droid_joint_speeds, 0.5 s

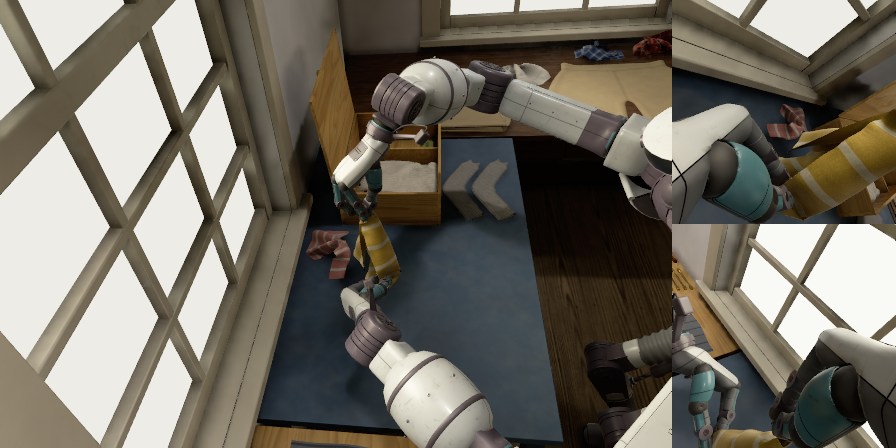R joints 134 32 -71 95 83 -81 36, 786 4 373, -4 6 -100, 87 49 -1, 0, tips 20 48 153, 31 59 154, 6 62 154. L joints 110 52 -74 98 123 -48 51, 749 51 202, -45 -84 -30, -85 31 43, 0, tips 18 -52 153, 26 -67 156, 5 -62 156. Torso joints 312. Base. Camera 633 882 1156, 18 -72 -67, -98 -14 -11

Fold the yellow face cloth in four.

[-0.07, 0.13, 0.06, 0.03, 0.14, 0.08, 0.03, 1.00, 0.000, 0.000, 0.000, 0.000, 0.000, 0.000, 0.000, 0.000, 0.000, 0.19, -0.01, -0.03, -0.02, -0.22, -0.22, -0.12, 1.00, 0.000, 0.000, 0.000, 0.000, 0.000, 0.000, 0.000, 0.000, 0.000, -0.002, 0.000, 0.000, 0.000]
